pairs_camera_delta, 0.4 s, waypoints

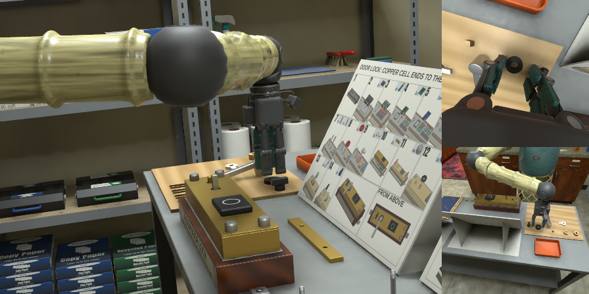R 106 35 1355, 8 97 21, 18 20 -96, 48. Camera 381, -8 -97 -21

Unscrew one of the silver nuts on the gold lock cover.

position x=-55 y=-48 z=-78 rotation rx=+2.3 ry=+23.8 rz=+5.2 grip=-28
